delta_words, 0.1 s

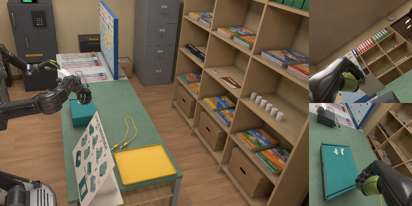R -389 870 1375, 0 100 0, 42 0 91, 0, tips 15 41 124, 21 51 126, 4 49 125, -12 51 121, -28 53 109. L -691 869 1843, 89 43 17, -42 90 -10, 0, tips 15 -43 124, 20 -53 125, 4 -54 125, -12 -50 121, -28 -51 109. Base. Camera 1899, 4 52 85, 100 -7 0

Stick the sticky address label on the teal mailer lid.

R right 0 open 1t500503499i500496499m500500500r500500500l500500500 L right 19 up 7 near 41 ccw 1 tipright 2 open 1t501487495i500508497m500504498r500501499l500500500 B500500500
